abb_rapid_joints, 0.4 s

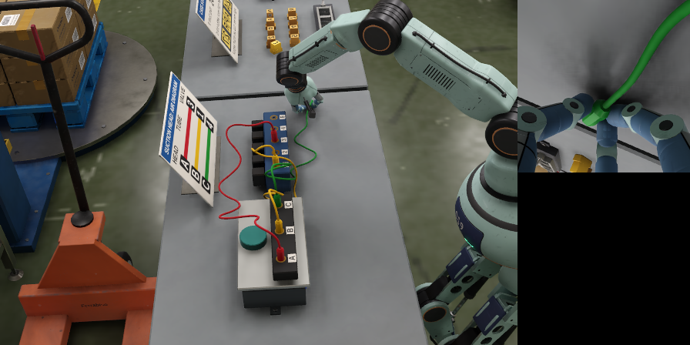R joints 45 49 78 -37 47 6, 328 -542 19, -30 -44 -85, 89 -44 -8, 10, tips 0 -18 149, 4 9 146, -8 8 147. Torso joints 271. Base. Camera 751 1121 1266, -11 -74 -66, -97 21 -7
MoveAbsJ [45.2,49.4,77.8,-36.8,46.8,6.0], vmax, fine, tool0;
g_MoveTo 10.0;
Set_thumb [0.0,-18.1,148.6];
Set_index [4.3,8.5,146.0];
Set_middle [-8.0,8.1,147.2];
Set_torso [271.1];
Set_base [0.0,0.0,0.0];

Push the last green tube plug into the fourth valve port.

MoveAbsJ [48.1,43.7,77.4,-23.5,48.0,0.5], vmax, fine, tool0;
g_MoveTo 0.0;
Set_thumb [0.0,5.1,136.1];
Set_index [-3.2,-8.1,137.9];
Set_middle [-1.4,-0.6,142.3];
Set_base [0.0,0.1,0.0];
